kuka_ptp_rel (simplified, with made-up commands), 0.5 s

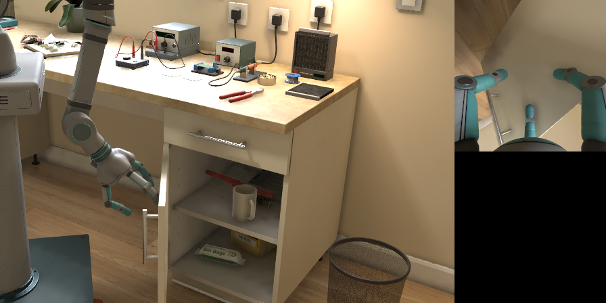R joints -28 53 41 104 19 -54 9, 408 48 510, 61 2 -79, 79 4 61, 104, tips 0 -62 178, 54 31 178, -53 29 178. Camera 233 -1440 1267, 25 89 -37, 97 -25 5

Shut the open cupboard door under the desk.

PTP_REL {A1 16.26, A2 0.54, A3 -1.96, A4 -4.38, A5 -22.05, A6 2.56, A7 -9.51}
GRIP(105.0)
SET_thumb({thumb_x 0.0, thumb_y -0.5, thumb_z 1.0})
